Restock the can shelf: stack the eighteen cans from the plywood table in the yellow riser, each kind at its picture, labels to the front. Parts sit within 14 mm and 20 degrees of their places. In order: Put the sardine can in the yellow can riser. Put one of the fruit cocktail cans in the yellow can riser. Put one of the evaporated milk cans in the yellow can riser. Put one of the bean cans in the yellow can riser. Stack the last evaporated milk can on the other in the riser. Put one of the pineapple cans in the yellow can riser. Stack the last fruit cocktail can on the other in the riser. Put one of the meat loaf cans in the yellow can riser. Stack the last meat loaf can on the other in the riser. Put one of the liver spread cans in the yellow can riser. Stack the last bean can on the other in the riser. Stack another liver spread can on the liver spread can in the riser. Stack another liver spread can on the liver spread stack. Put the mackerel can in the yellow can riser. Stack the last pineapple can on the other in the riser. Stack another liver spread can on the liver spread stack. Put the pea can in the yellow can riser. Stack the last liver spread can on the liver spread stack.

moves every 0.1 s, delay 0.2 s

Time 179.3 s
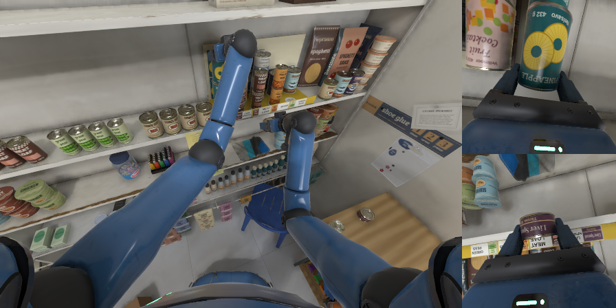C549 R537619394477562575404500471064e548641295 L484560428468538587406500466074e476589322 E500549

L499507502
L500505499
hold
hold
L501501499500500500511
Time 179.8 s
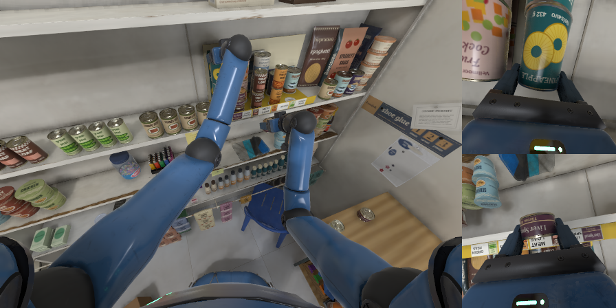C549 R537618394477562575404500471064e548641295 L482564434469537588406500466074e474589323 E500549

hold
hold
hold
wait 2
L500499499
L501497495
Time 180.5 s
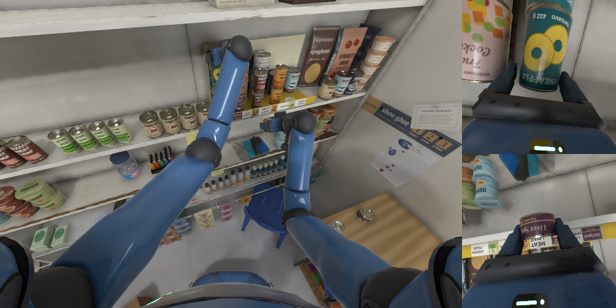C549 R537618394477562575404500471064e548641295 L482564434469537587406500466085e474589323 E500549

L503495490
L506492482
L509489474
L513490464
L516493457
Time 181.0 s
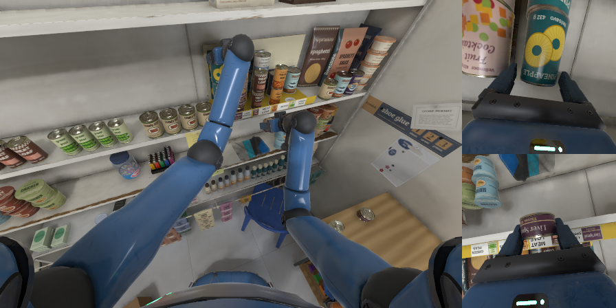C549 R537618394477562575404500471064e548641295 L484562429469537588406500467085e476591322 E500549

L517501454
L517510452
L517516452
L516518454499500500508
L512521457
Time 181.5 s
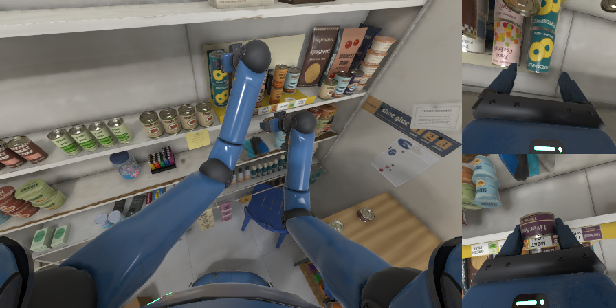C549 R537618394477562575404500471064e548641295 L491561409469537588406500467085e483603314 E500549

R499498499 L506524461498500500500
R496492497500503500500 L499529468497501499500
R491483495500506500500 L492534474497502499500
R483471492500510500500 L483539480496503499500
R477461489500513500500 L478542485496504499500
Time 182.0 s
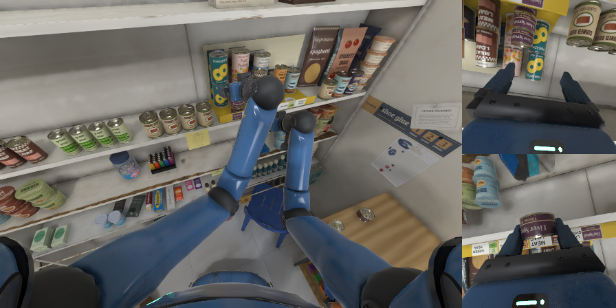C549 R536617393478562576404500472064e547640296 L496574385471539587405500468093e486618301 E500549

R473456487500515499500 L474544488495504498500
R473455487500516499500 L473545489495504498500
R475456488500516500500 L473545489495505499500
R476459490500514501500 L474546489495505499500
R478466499500512500500 L475545489495504499500
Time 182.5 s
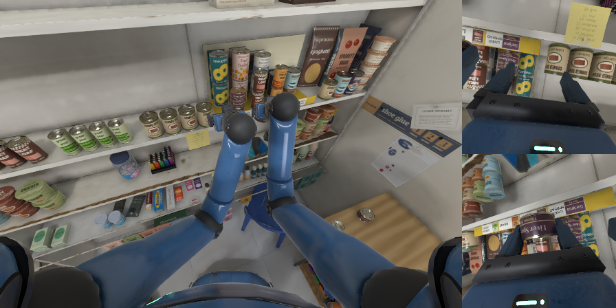C549 R526599388495562579400500494064e533631305 L486594377478546586403500475093e473637291 E500549

R479474511500509500500 L475545489495504499500
R480484525500505500500 L475545489495505499500
R481491537501503500500 L475546489495505499500
R482496545501501500500 L474546489494504499500
R482499546 L474545489494504500500
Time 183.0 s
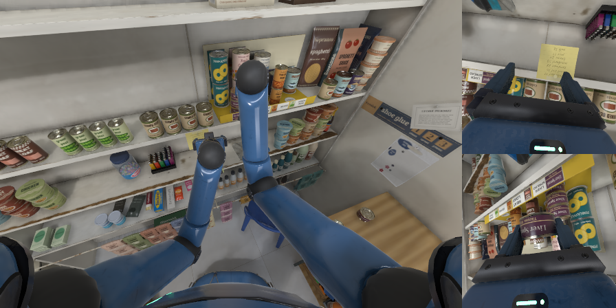C549 R512581391513562577401500517064e518616313 L471622371487555583401500485093e455651276 E500549

R485500539 L474545489495504500500
R489501530 L474545488495505500500
R493505519 L474545487495505500500
R497509510 L475544487495504499500
R499510504 L475544488495504499500
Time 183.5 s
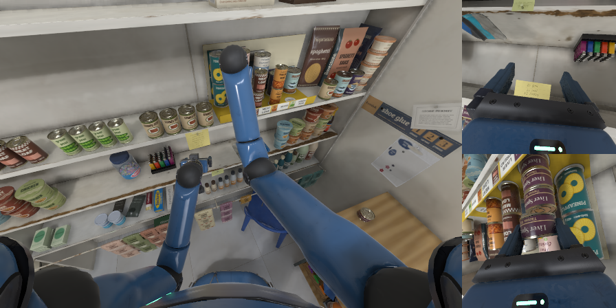C549 R504580412515562577402500519064e515603318 L458645365494562578400500492093e442658256 E500549

R500507501 L475544489495505500500
R501504500 L477540490496504501500
L480533491497503500500
L486523494497502500500
L492514496
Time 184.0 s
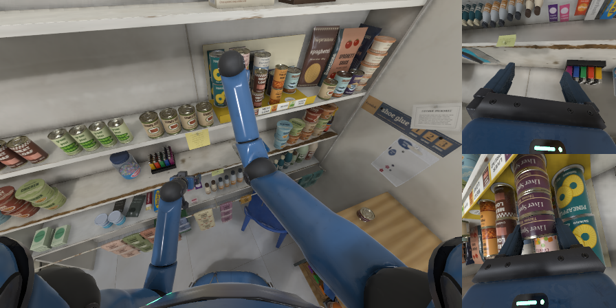C549 R503584416514561578402500518064e515605318 L443670359501570572400500502093e438659242 E500549

L497506498
hold
hold
hold
hold
L501499501500501500500
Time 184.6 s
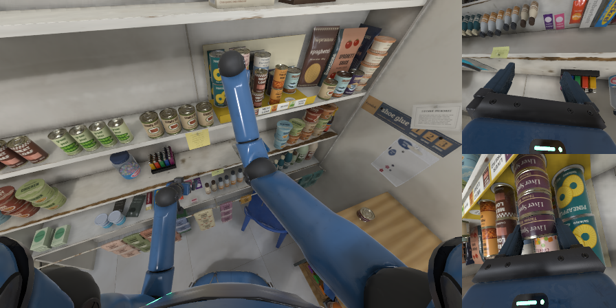C549 R503584416514562578402500518064e515605318 L438679357503572570400500504093e438659239 E500549

hold
hold
hold
R500501501500500500515
hold
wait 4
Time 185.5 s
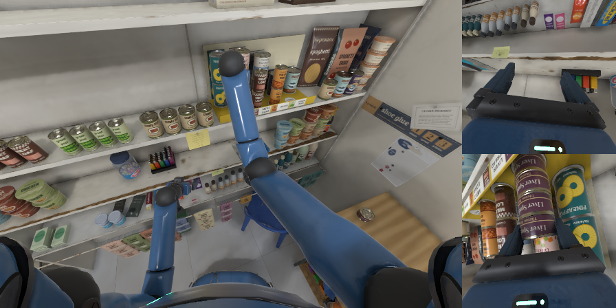C549 R503584416514562577402500518064e515604319 L438679357503572570400500505093e438659240 E500549

R500498497
R499496491
R497493483
R496489475
R496490467
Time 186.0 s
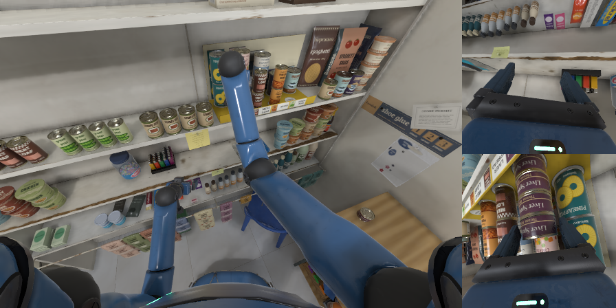C549 R503584415514562578402500518079e515605318 L438679357503572570400500505093e438659239 E500549

R499494461
R504502458
R510514457
R512526457499498500500
R511533458499495500500
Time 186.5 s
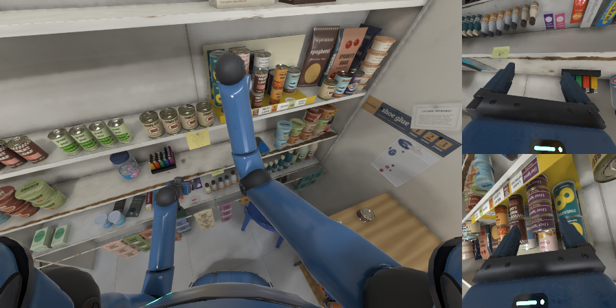C549 R501580399514561578402500518079e512612313 L438679357503572570400500505093e438659239 E500549

R507539460498492500503
R501544464498489500500
R495548469498486499500
R491550472497483499500
R490550474497481500500
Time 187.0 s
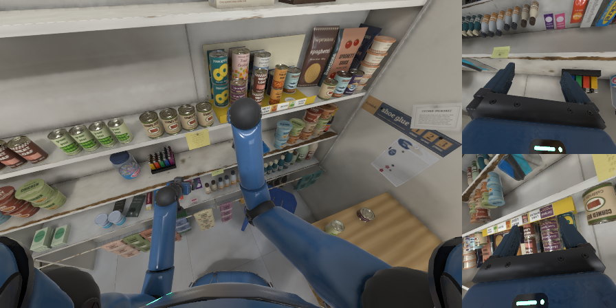C549 R505599374504562578400499506079e518634297 L438679357503572570400500505093e438659239 E500549

R490550475498481500500
R490551475498482500500
R489550474497482499500
R489550473497481499500
R489550473498481499500 L500500500
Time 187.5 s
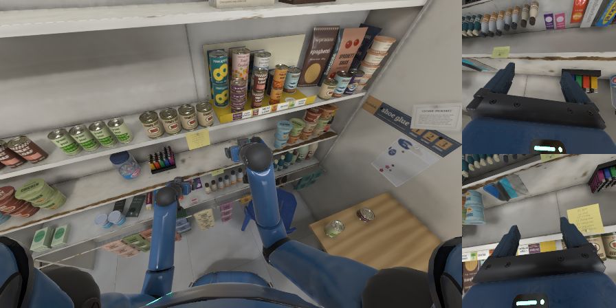C549 R500627360479566573404500472082e532652273 L438679357503572570400500505093e438659239 E500549

R490550474498482499500
R490550474498481499500
R490550473498481499500
R491550473498482499500
R491547474499483499500
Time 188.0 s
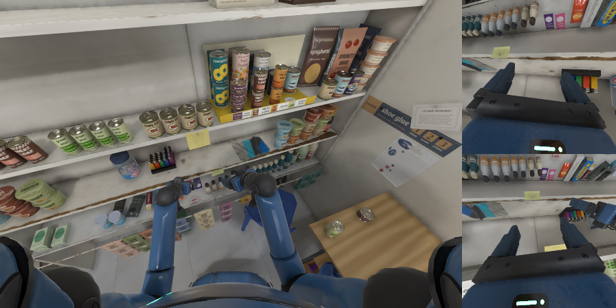C549 R494654346457569558420500440082e543658250 L438679357503572570400500505093e438659239 E500549

R492542477499484499500
R494533482499487499500
R497522488499492499500
R498512494499496499500
R499504498
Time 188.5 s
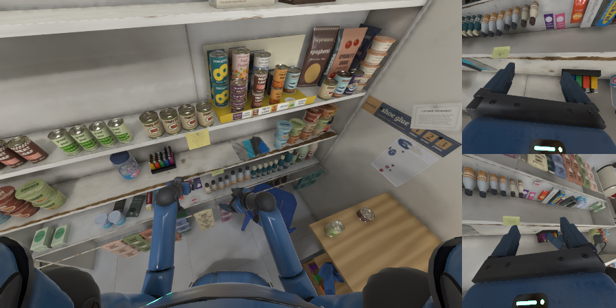C549 R489678333443571541442500419082e548659236 L438679357503572570400500505093e438659240 E500549

hold
hold
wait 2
R501500500
hold
hold
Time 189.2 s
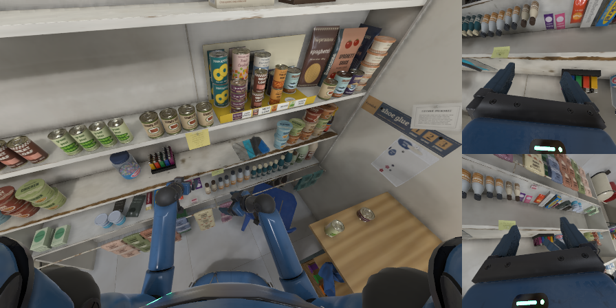C549 R488681331442572538445500417082e548659236 L438679357503572570400500505093e438659239 E500549

hold
B500498497
B501496490
B502493480
R502500500 B503489469
B504485459
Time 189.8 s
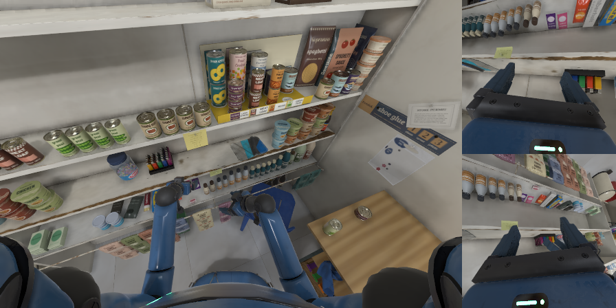C549 R489681331442572538445500417082e549659236 L439679357504572570400500505093e439659240 E500549

B505481450
B506479443
B506476436
B506475430
B506473426
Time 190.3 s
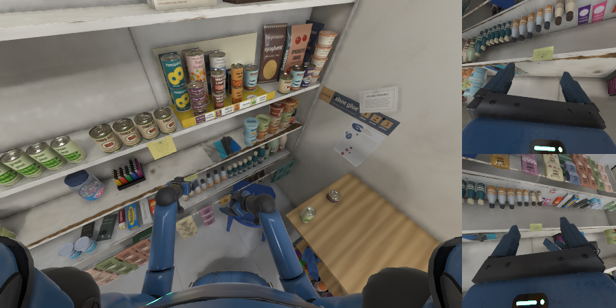C549 R489681331442572538445500417082e548659235 L438679357504572570400500505093e439659239 E500549

B506472423
B506471422
B506472422
B507473423
B507474427
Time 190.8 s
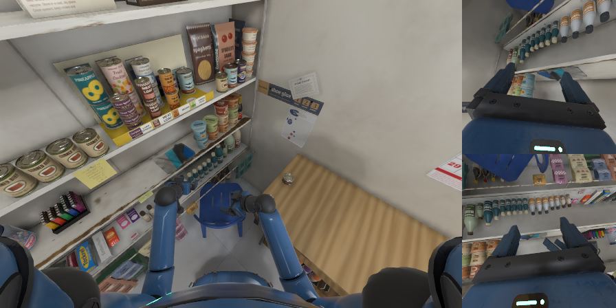C549 R489681331442572538445500417082e546659236 L438679357503572570400500505093e436659237 E500549

B506475432
B505477438
R500499499 B505480445
B504483453
B503487463
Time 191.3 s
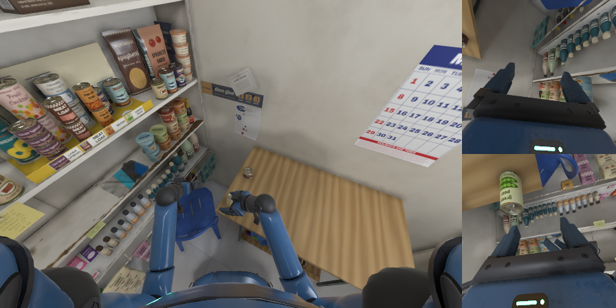C549 R489681331442572538445500417082e546659236 L438679357503572569400500505093e437659238 E500549

B503491473
B502494483
B501498493
hold
hold
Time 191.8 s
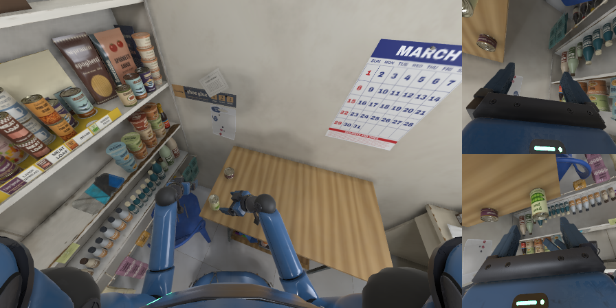C549 R489681331442572538445500417082e547659235 L438679357503572570400500505093e438659239 E500549

hold
hold
hold
R496504503501500502500
R490510506503500503500
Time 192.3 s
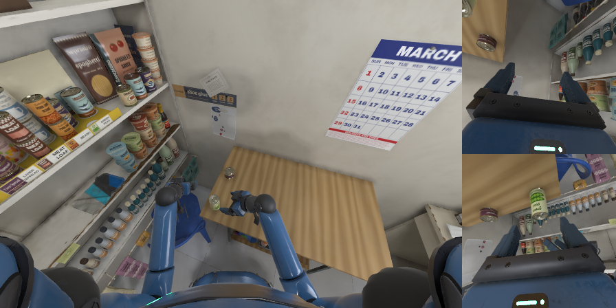C549 R489681331442572538445500417082e548659235 L438679357503572570400500505093e438659239 E500549

R481519510504500505500
R475525513504500507500
R474528515504501506500
R476527515503501504500
R480522512502500503500
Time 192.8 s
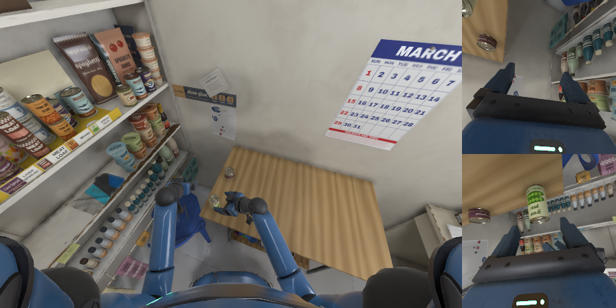C549 R480691336436564542445500417082e548659237 L438679357503572570400500505093e438659240 E500549

R485517509
R491511506500500500500
R495506504
R498503501
R499501500
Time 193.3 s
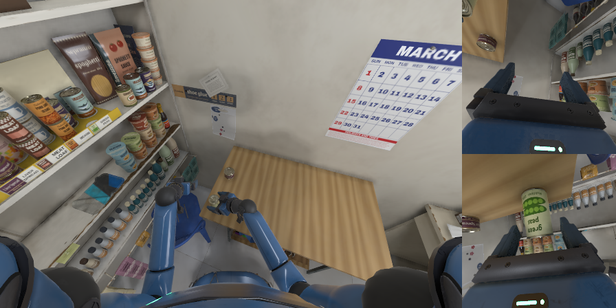C549 R472700342434561544444500417082e545659244 L438679357503572570400500505093e438659239 E500549

hold
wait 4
R499500500
hold
hold
hold
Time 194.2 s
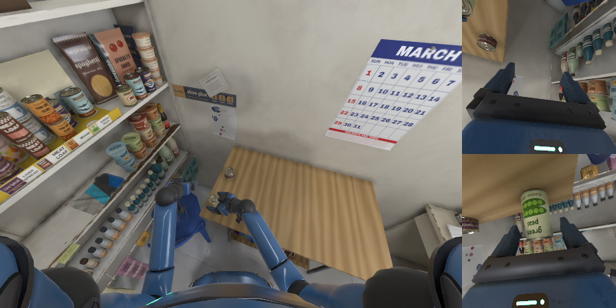C549 R471701342434562544444500417082e544659245 L438679357503572570400500505093e438659239 E500549

R500499500500500500461
hold
hold
hold
hold
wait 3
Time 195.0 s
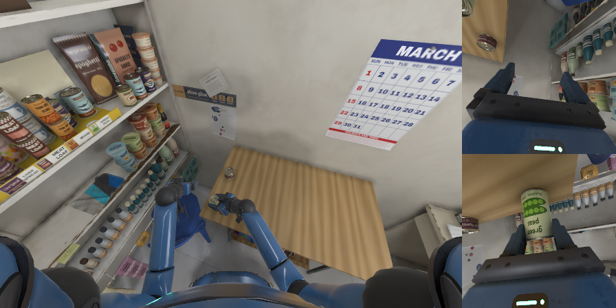C549 R471701342434562544444500417053e544659245 L438679357503572570400500505093e438659239 E500549

R500497500 L501500500
R500491500 L503500501
R501479501 L506501502
R502468503500501500500 L509502503
R507459510500503500500 L513503504
R514455519500505500500 L517504505
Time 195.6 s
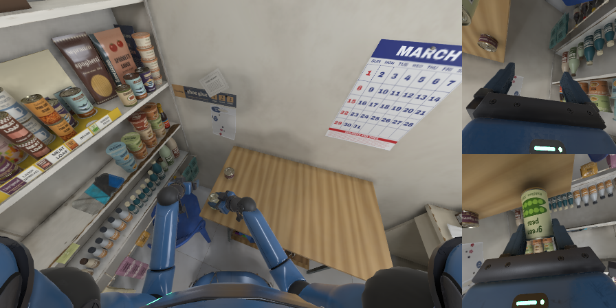C549 R471697342435562544444500417052e544659245 L440679358503572570400500505093e438659240 E500549

R519455526501507500500 L519505506
R522457529501508500500 L521506508
R523458531500509501500 L523505508
R523457531500509501500 L523505508
R522458530500508500500 L523506507
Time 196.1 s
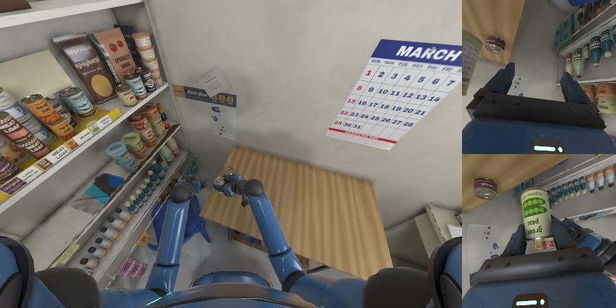C549 R480671355440562551435500424052e542658251 L450682361503572570400500505093e438659243 E500549

R522458530500508500500 L523506507
R523457530501509500500 L523505508
R523457530501509500500 L523505508
R523458530500508500500 L523505508
R523458530500508500500 L523506507
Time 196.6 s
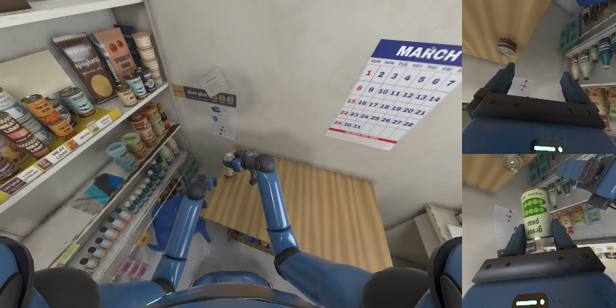C549 R493648371449561561423500436052e539654268 L463686366503572570400500505093e440659248 E500549

R523458530500509500500 L522506508
R523457530500509500500 L523506507
R523457530500509500500 L523505507
R523457530501508500500 L522505507
R523458529501508500500 L521504508
